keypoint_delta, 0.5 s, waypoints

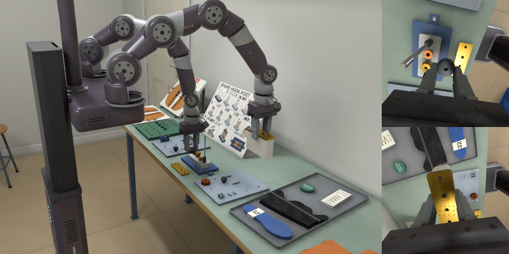R 252 483 1175, 0 100 1, -88 0 -48, 39. L 5 642 1407, -1 100 0, -88 0 -48, 34. Base. Camera 742, 0 36 93, 100 -1 0

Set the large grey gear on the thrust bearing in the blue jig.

R500497501466501481534500519 L539515520531500515473500483 B500500500
